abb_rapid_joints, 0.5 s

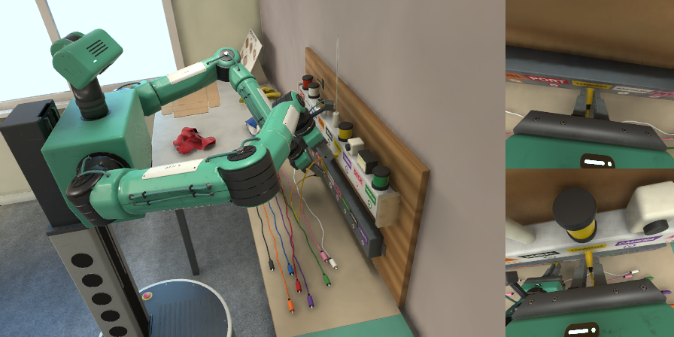R joints 107 27 -102 98 -109 72 -106, 685 -77 278, 56 2 -83, 3 -100 0, 13. L joints 99 22 -121 97 50 -56 94, 701 73 108, 64 -2 -77, -4 -100 -1, 13. Torso joints 626. Base. Camera 375 -1021 913, 7 83 -56, 98 -15 -10
T_ROB_R: MoveAbsJ [106.6,27.3,-102.2,98.5,-108.5,72.2,-106.2], vmax, fine, tool0;
T_ROB_R: g_MoveTo 12.7;
T_ROB_L: MoveAbsJ [99.4,21.6,-120.8,96.7,50.3,-55.9,93.5], vmax, fine, tool0;
T_ROB_L: g_MoveTo 12.9;
Set_torso [626.1];
Set_base [0.0,0.0,0.0];

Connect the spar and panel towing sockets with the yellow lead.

T_ROB_R: MoveAbsJ [106.6,27.9,-102.2,99.7,-110.3,71.8,-104.9], vmax, fine, tool0;
T_ROB_R: g_MoveTo 0.0;
T_ROB_L: MoveAbsJ [99.2,22.2,-120.5,97.9,47.8,-56.5,95.3], vmax, fine, tool0;
T_ROB_L: g_MoveTo 6.8;
Set_base [1.3,0.0,0.0];
